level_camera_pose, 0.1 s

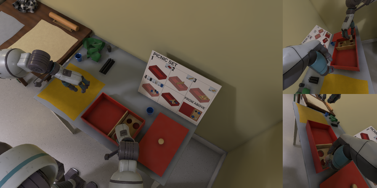R -81 1194 330, 2 100 4, -20 -3 98, 23, tips 21 36 153, 30 80 154, 6 79 154. L -314 1065 557, 9 100 -1, -99 9 6, 20, tips 22 -37 153, 30 -78 154, 6 -78 155. Base. Camera 1287, 1 90 45, 100 -1 0
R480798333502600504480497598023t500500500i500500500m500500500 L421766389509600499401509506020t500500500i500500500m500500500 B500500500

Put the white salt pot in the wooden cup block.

R480804333502600504479496598008t501508498i500493498m500498499 Lt500500501
